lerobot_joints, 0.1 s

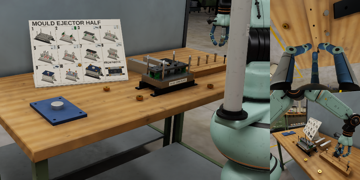R joints 42 35 80 3 62 -3, 429 -384 1054, -1 1 -100, 76 -65 -1, 22, tips 0 -19 146, 17 10 147, -16 9 146. Torso joints 318. Base. Camera -540 973 1380, 72 -60 -35, -63 -78 4
{"j1.pos": 42.1, "j2.pos": 35.1, "j3.pos": 80.1, "j4.pos": 3.4, "j5.pos": 62.3, "j6.pos": -3.1, "grip.pos": 15, "thumb_x.pos": 0.0, "thumb_y.pos": -19.0, "thumb_z.pos": 146.2, "index_x.pos": 16.8, "index_y.pos": 9.7, "index_z.pos": 146.6, "middle_x.pos": -16.1, "middle_y.pos": 9.3, "middle_z.pos": 146.4, "t1.pos": 318.2, "forward.pos": 0.0, "left.pos": 0.0, "turn_left.pos": 0.0}

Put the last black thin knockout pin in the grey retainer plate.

{"j1.pos": 44.5, "j2.pos": 39.8, "j3.pos": 73.0, "j4.pos": 2.8, "j5.pos": 64.6, "j6.pos": 0.9, "grip.pos": 15, "thumb_x.pos": 0.0, "thumb_y.pos": -18.7, "thumb_z.pos": 146.3, "index_x.pos": 16.2, "index_y.pos": 9.2, "index_z.pos": 146.8, "middle_x.pos": -16.3, "middle_y.pos": 9.5, "middle_z.pos": 146.4, "t1.pos": 318.2, "forward.pos": 0.0, "left.pos": 0.1, "turn_left.pos": 0.0}
